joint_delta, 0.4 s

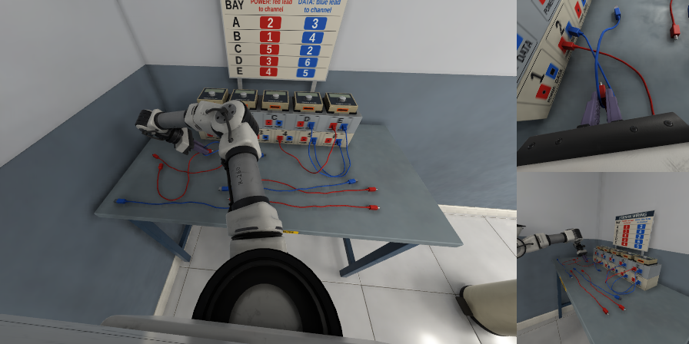R joints -9 103 -114 71 -94 105 141, 771 281 40, 26 -60 -76, -92 -40 0, 12. Torso joints 606. Base. Head 5 50. Camera 247 6 543, 64 6 -77, 9 -100 0

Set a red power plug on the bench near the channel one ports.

R451489454385606528587488 B500500500
